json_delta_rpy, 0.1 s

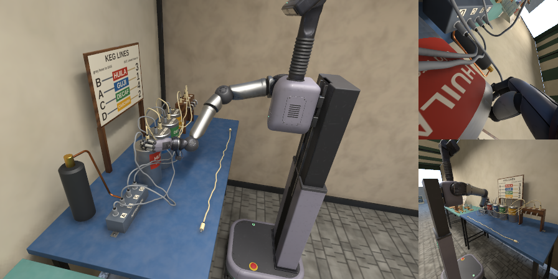R 639 160 221, 98 -21 2, 20 96 18, 8, tips 8 30 104, 21 51 106, 4 50 107, -9 36 46. Base. Camera 241 961 726, 13 -87 -48, -98 -17 5

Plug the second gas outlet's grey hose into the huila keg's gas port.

{"arm": {"grip": 0.00}}
